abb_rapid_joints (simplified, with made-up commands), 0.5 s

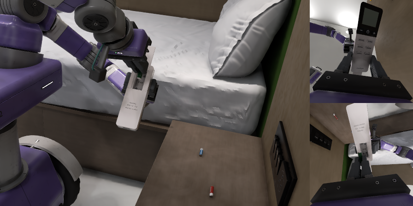R joints 35 37 53 115 -9 26 -71, 454 5 395, 18 72 -67, -98 13 -12, 9. L joints 71 110 67 100 14 53 -123, 447 43 340, 21 -78 59, 98 14 -15, 53. Torso joints 7. Camera 634 -641 626, -19 88 -43, 96 25 9
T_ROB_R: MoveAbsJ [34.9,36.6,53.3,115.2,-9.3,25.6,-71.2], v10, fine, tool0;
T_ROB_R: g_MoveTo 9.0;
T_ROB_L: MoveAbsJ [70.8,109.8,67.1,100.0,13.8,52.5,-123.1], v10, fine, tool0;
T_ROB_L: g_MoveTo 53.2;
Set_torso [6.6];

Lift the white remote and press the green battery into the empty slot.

T_ROB_R: MoveAbsJ [33.8,37.5,52.3,115.2,-10.0,24.8,-71.0], v20, fine, tool0;
T_ROB_R: g_MoveTo 0.3;
T_ROB_L: MoveAbsJ [70.8,109.6,67.1,99.8,13.6,52.6,-122.9], v10, fine, tool0;
T_ROB_L: g_MoveTo 42.0;
